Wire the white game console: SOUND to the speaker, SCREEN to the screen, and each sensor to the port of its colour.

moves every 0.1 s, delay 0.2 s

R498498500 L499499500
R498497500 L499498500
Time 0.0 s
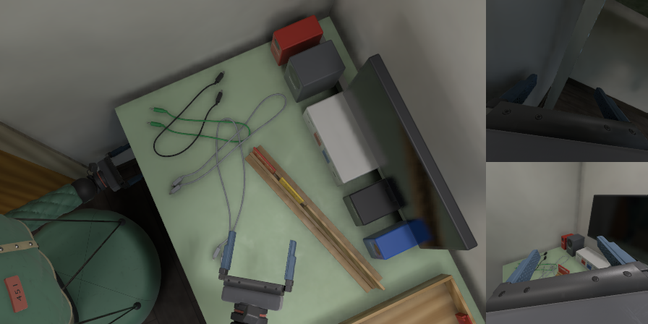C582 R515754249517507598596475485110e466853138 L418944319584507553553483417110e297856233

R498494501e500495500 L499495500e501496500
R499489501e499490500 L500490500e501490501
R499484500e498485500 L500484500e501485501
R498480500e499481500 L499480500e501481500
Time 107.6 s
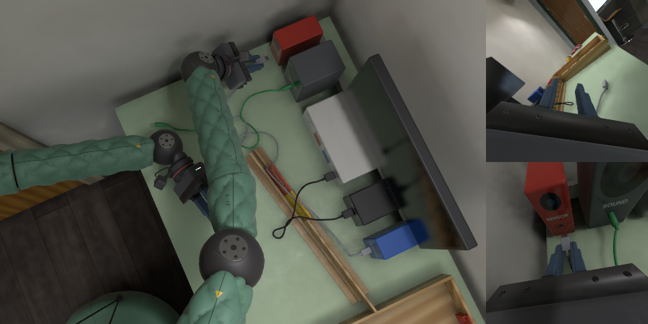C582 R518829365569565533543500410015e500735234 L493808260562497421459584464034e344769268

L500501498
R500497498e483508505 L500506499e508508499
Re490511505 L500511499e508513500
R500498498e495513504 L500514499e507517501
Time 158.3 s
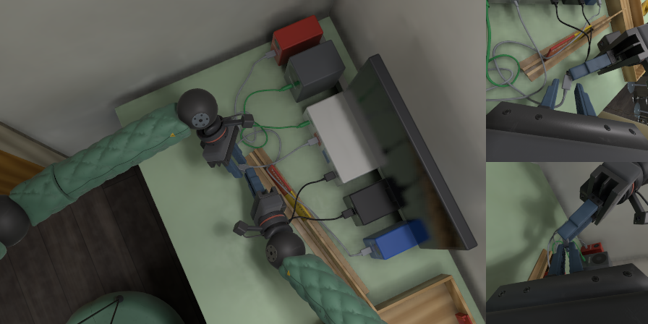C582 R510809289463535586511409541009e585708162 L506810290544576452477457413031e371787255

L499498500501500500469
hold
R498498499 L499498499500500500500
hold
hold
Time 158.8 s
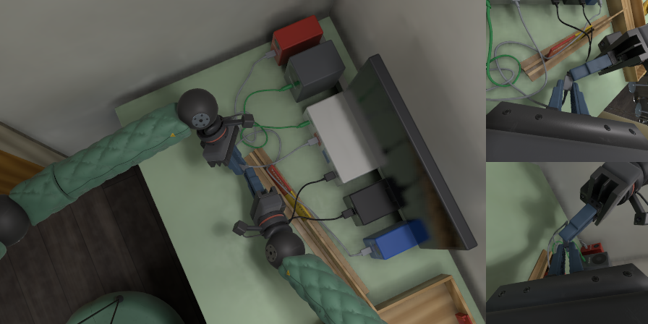C582 R510809289463535586511409541009e585708162 L506810290544576452477458412015e371787256

hold
R498498500500500500525
hold
hold
L498499500
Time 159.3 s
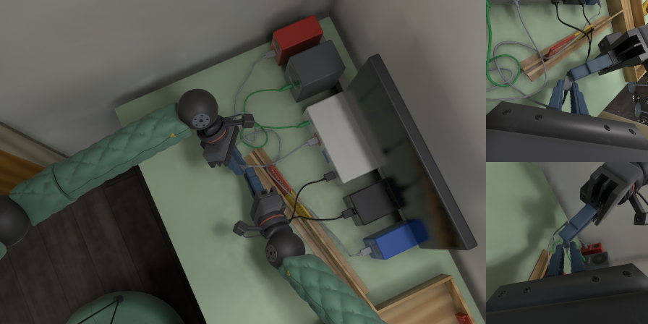C582 R510809289463535586511410541034e585708162 L506810290544576452477458412015e371787256

hold
hold
R499497495
R502494488
R505491478502501501500 L501496500501499500500
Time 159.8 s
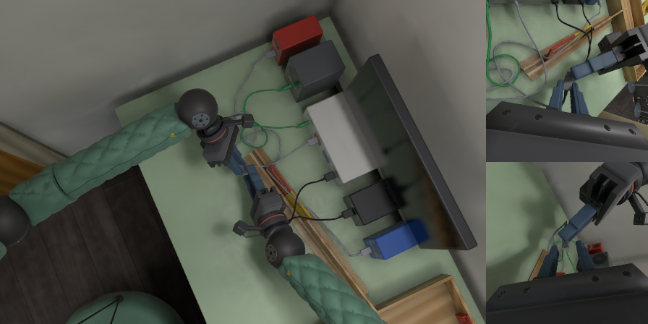C582 R510809289463535586511410541034e585708161 L506810290544576452477457412015e371787256

R505490469505503503500e506506473 L504492501502498500500
R501494465507505506500e504512473 L513487502503495500500
R496498467507506507500 L524483502505492500500
R493501473506505506500 L535480502507489500500
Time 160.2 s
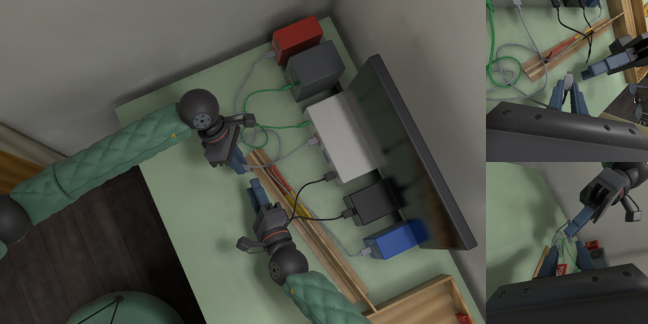C582 R512806277465528590517408535034e588709150 L508808291545577455481459411015e373786256

R493502480505504504500 L542478503509487500500e536489501
R494501489 L546479503510486501500e540487499
R496499495 L548481502509486501500e542485498
R498498499501500500500 L549486503510486500500e544484497
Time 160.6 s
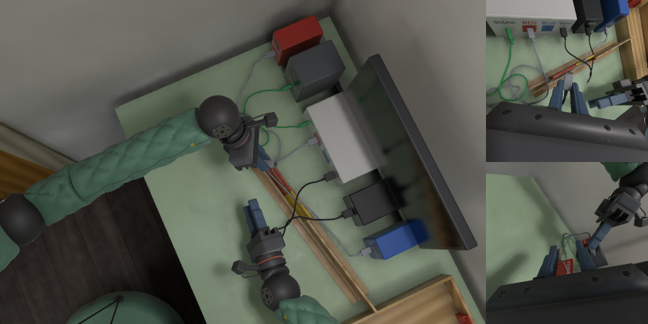C582 R510807269469520593525407528034e588713144 L523801292550581470495469405015e381784256

L550495503510486500500
R498498499500500500500 L541511503510485500500
L526531502510485500500
L511545503510486500500
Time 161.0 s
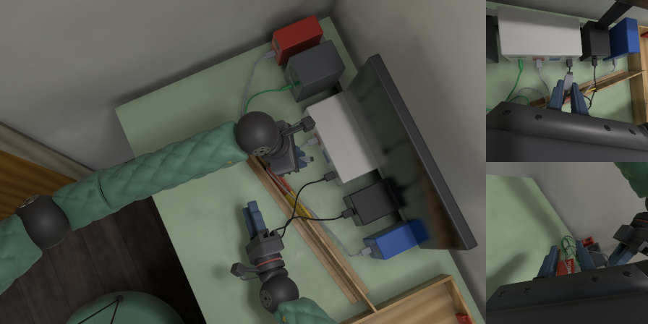C582 R510807268469519593525407527034e588714143 L546799294553585495517483403015e400778254

L502548503510486500500e502502496
L500545504508488501500e500492509
L501538505506491501500e504485516
L504530505504494500500e510485511
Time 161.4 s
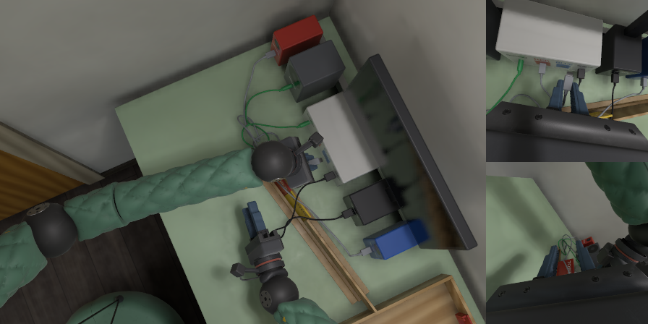C582 R510807268469519593525407528034e588714143 L550818295551584516536496407015e399779252

L505519504502497500500e514490502
L504511502
hold
hold
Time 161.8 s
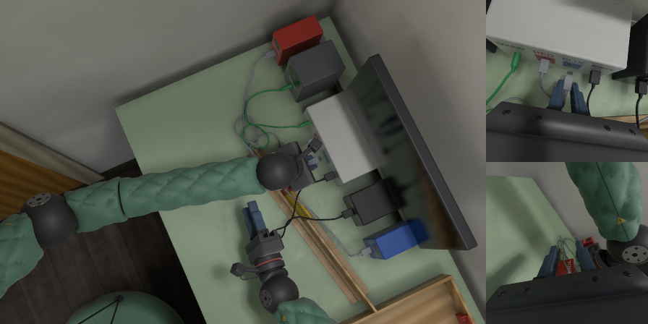C582 R510807268469519593525407528034e588714143 L552828297549584522542500409015e401776255

hold
hold
hold
R499499500
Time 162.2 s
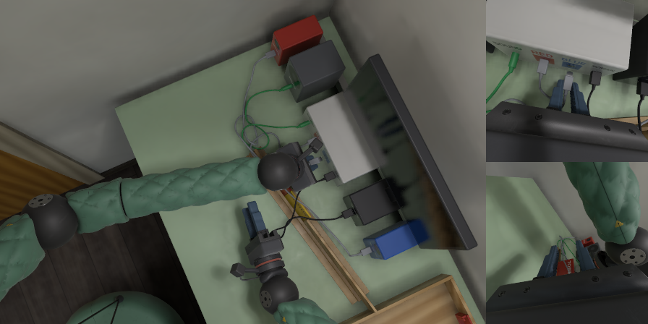C582 R510807268469519593525407528034e588714143 L552828297549584522541500409015e401776255

hold
R499499500
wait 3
L499498499501500499500
L500498499
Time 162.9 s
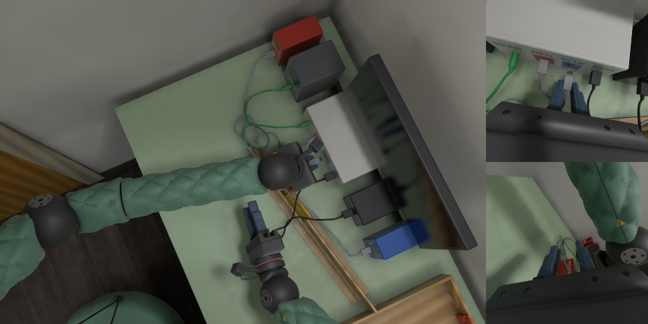C582 R510807268469519593525407528034e588714143 L552828297549584522541500409015e401776255

L501499500
L502498501
L503498501
L504498502
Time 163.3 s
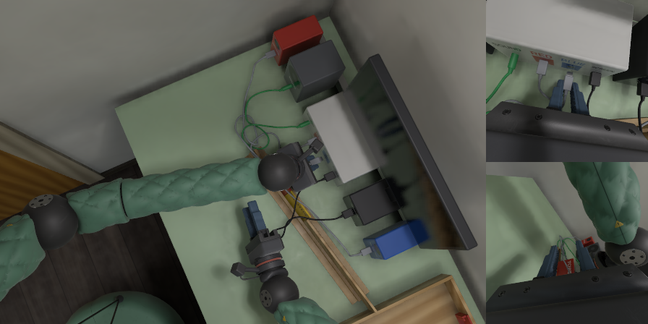C582 R510807268469519593525407528034e588714143 L553829297550584523541500409015e402776255

L504498502e514490501
L504497502e514487505
L504497502e514486506
L504498502e514487504
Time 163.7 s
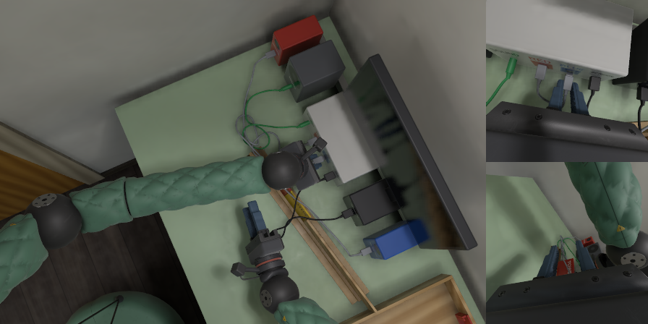C582 R510807268469519593525407528034e588714143 L555828298550584523541500409015e404773256

L504498502e515489501
L505498502
L506498502
L507498503
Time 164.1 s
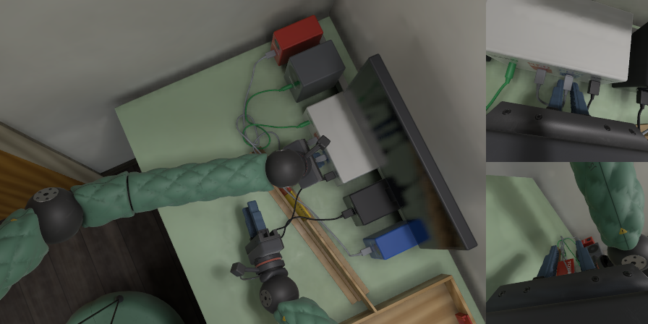C582 R510807268469519593525407528034e588714143 L557828299549584523541500409015e406770258

L508498503
L509498504
L510498505
L511498505
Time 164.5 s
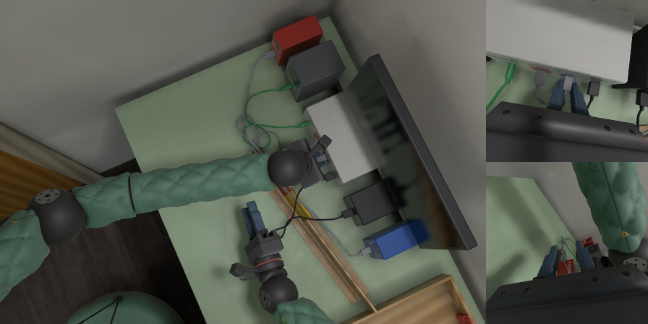C582 R509807268469519593525407527034e588714144 L557828299548585522542500409015e408769258

hold
hold
L507498503
L503498502
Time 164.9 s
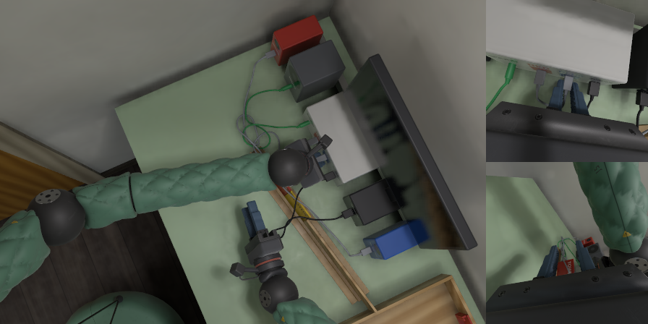C582 R510807268469519593525407528034e588714144 L557828299548585522542500409015e408769258

L500498500
L498498499
L498498498
hold
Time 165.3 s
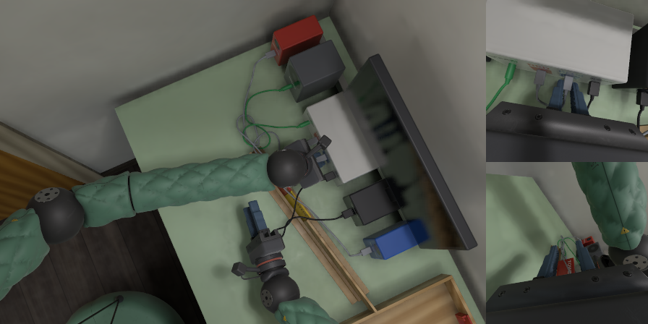C582 R511808269469519593525407528034e588714143 L557828299549584523542500409015e406770258

hold
hold
R505498494498501501500 L498498499500500500524
R514499488495502503500
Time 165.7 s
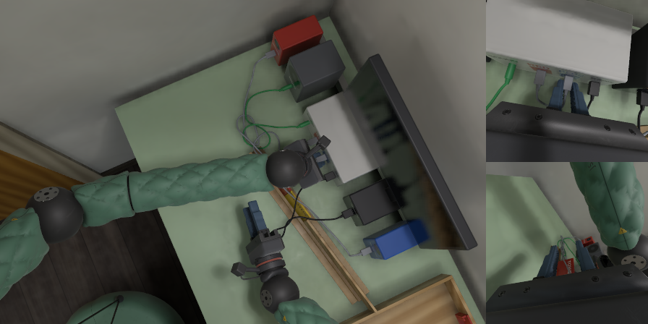C582 R510807268469519593525407528034e588714143 L557829299550583523542500409015e405771258

R521499483491503506500e505487484
R525499481489504507500 L498496498
R530500478486505508500 L494491497
R533501475484506509500 L489484497
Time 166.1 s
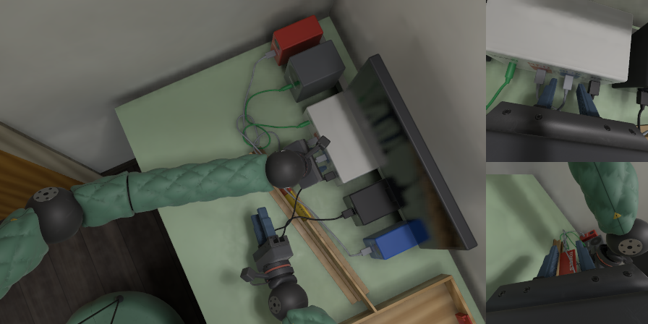C582 R518808262471528592533413537034e590709135 L556828299550584523542500409039e405771258

R534499474484506510500 L483475500500502499500
R534500474484506510500e503483471 L479469504500504497500
R534500474484506509500e502483473 L474466514501505495500
R533499474484506509500e501484474 L472467522502507494500
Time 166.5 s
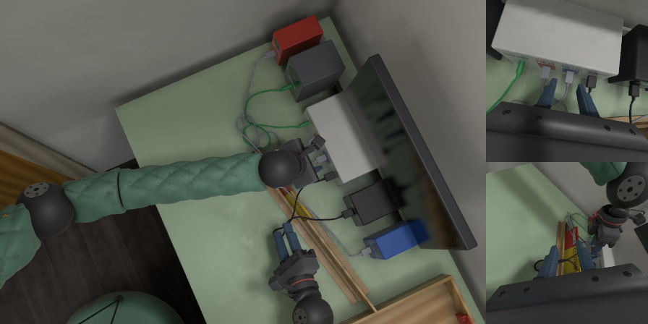C582 R533809252474545586548429552034e592701120 L550819299552583522539500408039e397771263

R533499474484506510500e500486476 L472468529502508494500
R533499474484506510500e500484481 L474470532501508494500
R533499473484506509500 L475472534501507494500
R533499472484506509500 L476474533501507494500
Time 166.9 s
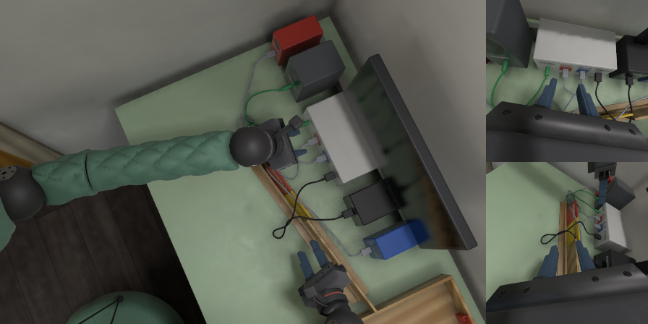C582 R548809241473560576561450561034e593692109 L539807310561577518529500404039e382769272

R532499473484506509500e499487489 L478478528501507495500e493493509
R532498473484506509500e499492488 L482481523501506495500e489492509
R532498473484506509500e498499486 L486485517501503496500
R531500473484505509500e497507485 L489489512501502498500
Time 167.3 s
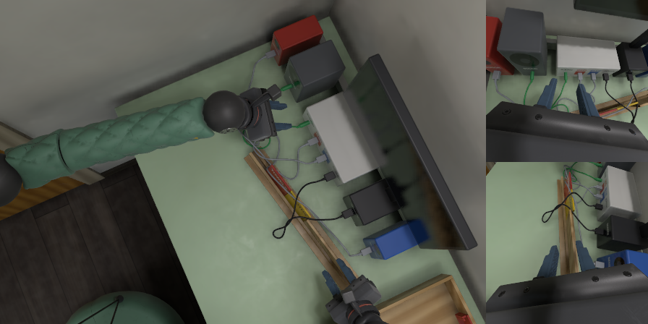C582 R561810231471571565571471564034e592686103 L532798321567573514521499402039e374766276

R527501476486505508500e497511489
R523502480489504506500e498511494 L498497501
R517506485492503504500e500510502
R510508491496502503500e501509507
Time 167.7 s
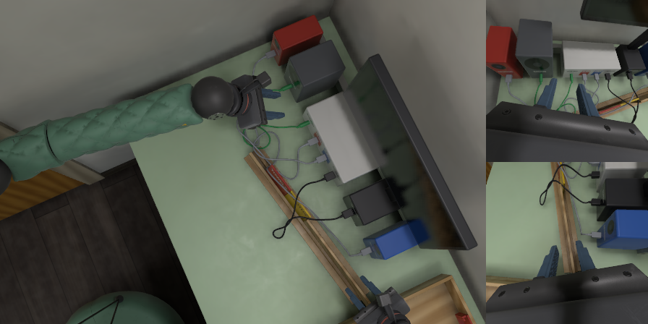C582 R574811221466579551578494562034e591687094 L528795326569571513518500402039e369764279

R503504497e501509507
Re501505507
R498498499
R498498499
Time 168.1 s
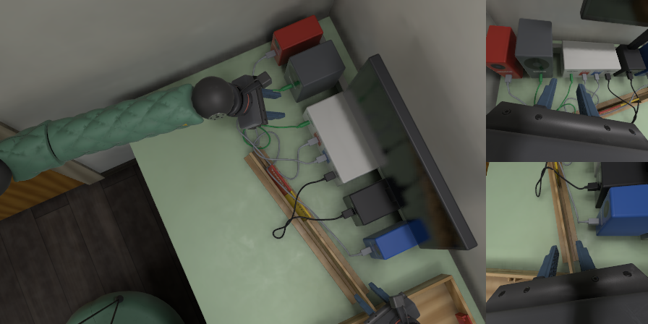C582 R579814218464580547580500560034e590690091 L528795326569571512518500402039e369763279

hold
hold
R498504500 L499498500
R498511499499500499500
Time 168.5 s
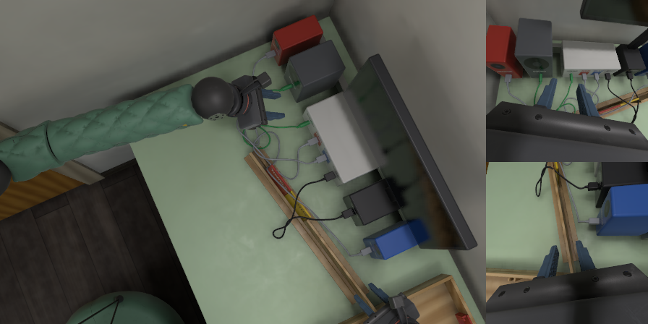C582 R579814217464580547580500560034e590690091 L528795326569571513518500402039e369763279

R497516498
R498516498
R498514499500499500500
R498509499
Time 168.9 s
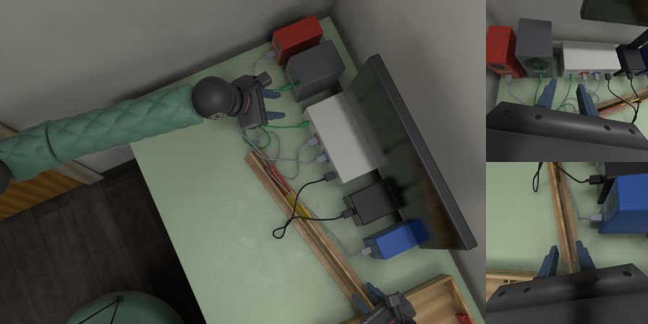C582 R578820217465581547580500560034e591692095 L528795326569571512518500402039e369763279

R498504498
R498500499 L498498499
hold
hold
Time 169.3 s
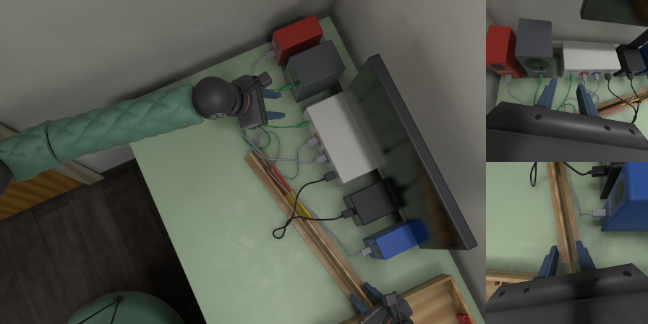C582 R578823217464581546579500561034e591693097 L528795326569571513518500402039e369763279

hold
hold
R499498499500500500473
hold
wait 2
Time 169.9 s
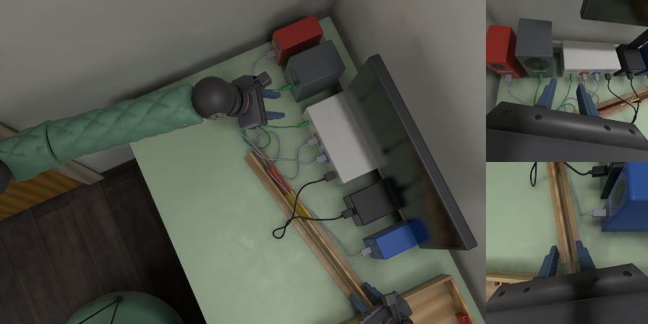C582 R578823217464581546579500561019e591693097 L528795326569571512518500402039e369763279

R498498499500500499497
hold
hold
R499498499499500500507
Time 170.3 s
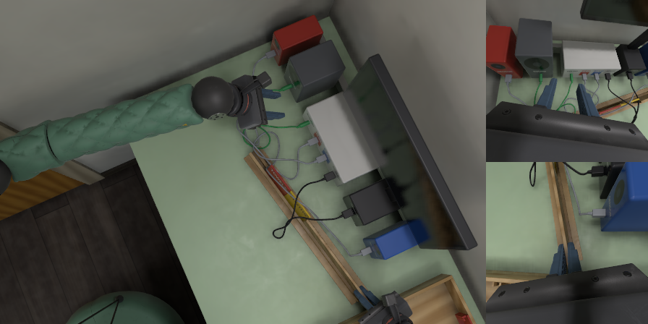C582 R578823217465581547580499560005e591693097 L528795326569571513518500402039e369763279

hold
hold
hold
hold
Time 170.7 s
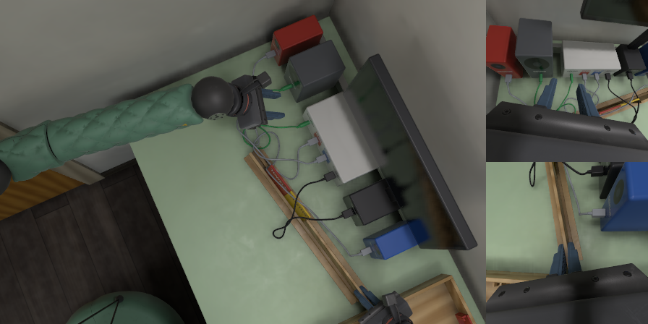C582 R578823217465581547580500560006e591693097 L528795326569571513518500402039e369763279

hold
R498498499500499500500
R498498500
R497498501
R496498503
R494498505
R494498505
R494498505
R494498505
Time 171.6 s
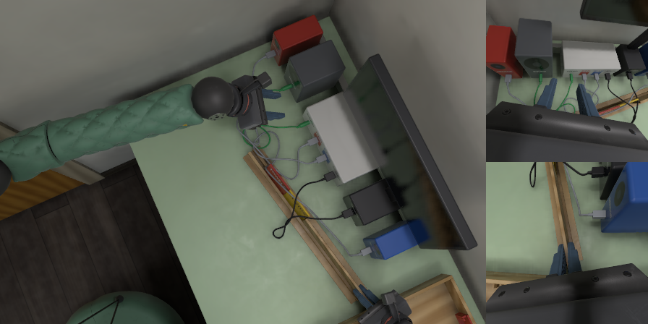C582 R577823218465581547580500560006e591693098 L528795326569571513518500402039e369763279

R494498505e503500517
R494498504e503500516
R499498499500500500500e500506505
Re499508501
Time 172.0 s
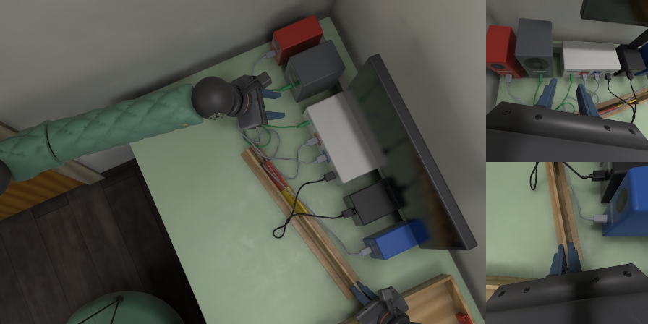C582 R576823220465581547580500560006e592692101 L528795326569571513518500402039e369764279

hold
hold
hold
hold
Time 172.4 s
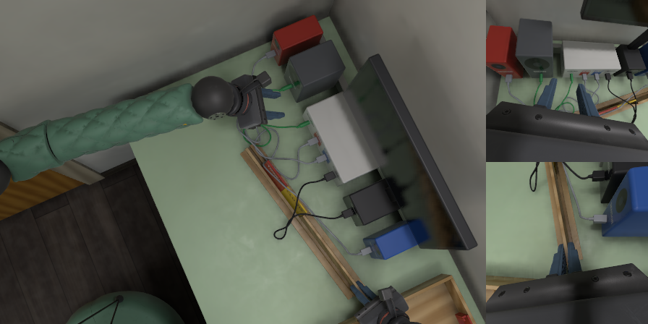C582 R576823220465581547580500560006e591693099 L528795326569571513518500402039e369763279

R498497500
R497496500500499500500
R497495501
R497496503
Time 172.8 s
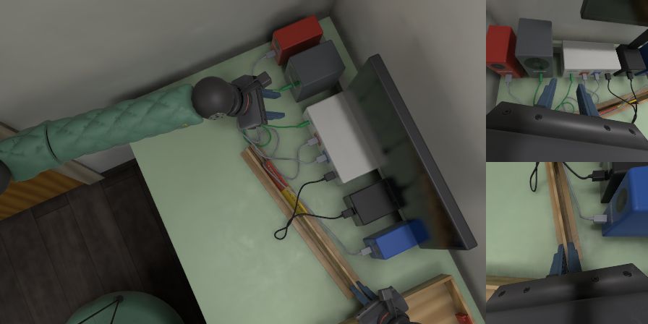C582 R576823220465581547580500560006e591693099 L528795326569571512518500402039e369763279

R496496505500499500500
R496497506
R497497506
R498498505501499500500
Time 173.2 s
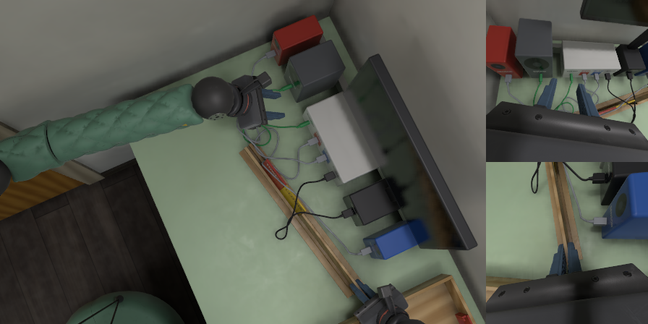C582 R575823222465582546579500561006e591693101 L528795326569571513518500402039e369763279

R498498505501498500500
R497499504
R497499503
R497499502
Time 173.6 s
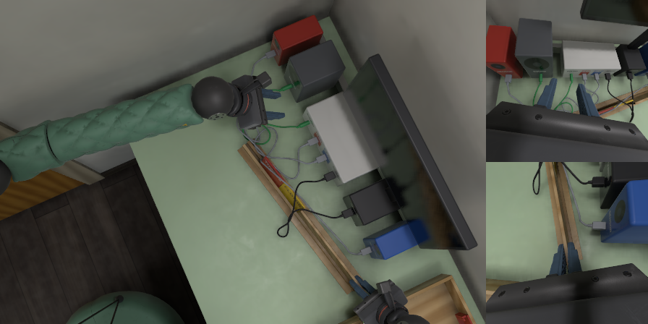C582 R575823224464581546579500562006e592694102 L528795326569571512518500402039e369763279

hold
hold
hold
R500498500
R502498500500499500500
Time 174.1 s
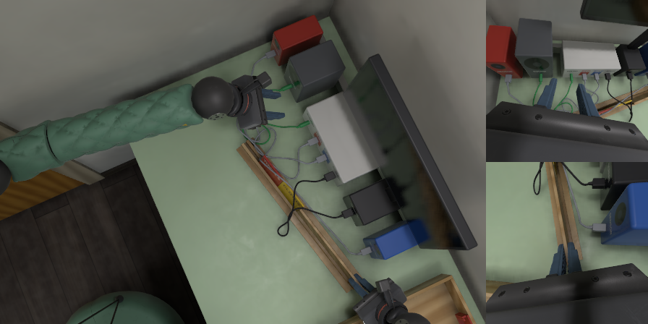C582 R575823224464581546579500562006e592694103 L528795326569571513518500402039e369763279

R504498500500498500500
R503498500
R501498500
hold
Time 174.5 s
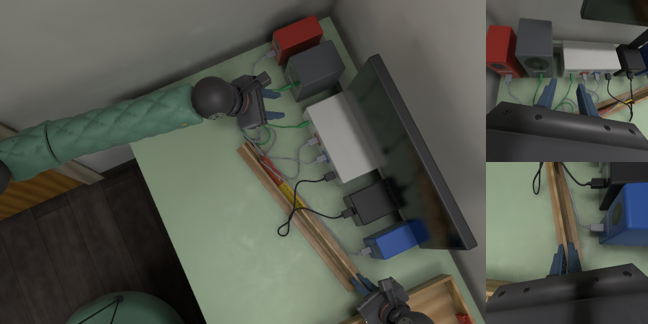C582 R577823225463581546578500563006e592695103 L528795326569571513518500402039e369763279

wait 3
R499497499
hold
R499497499
hold
hold
R499498500500500500526
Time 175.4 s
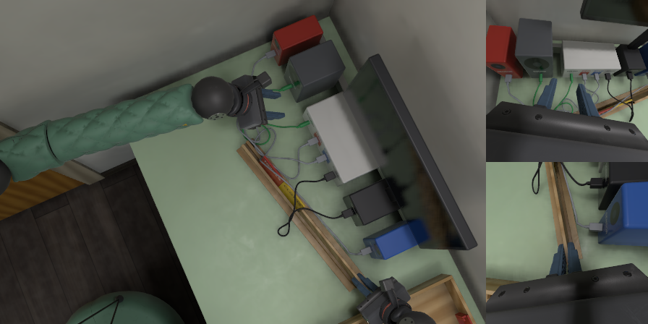C582 R577823224463581545578500563006e592694103 L528795326569571513518500402039e369763279

hold
hold
hold
hold
hold
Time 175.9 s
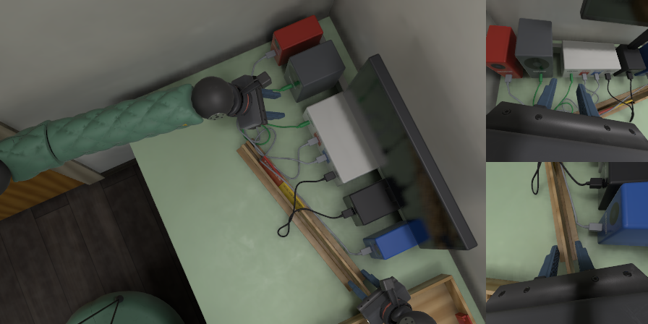C582 R577823225463581545578500563032e592695103 L528795326569571513518500402039e369763279

R498497499
hold
R499494499
R500486498
R499475496
R497466492
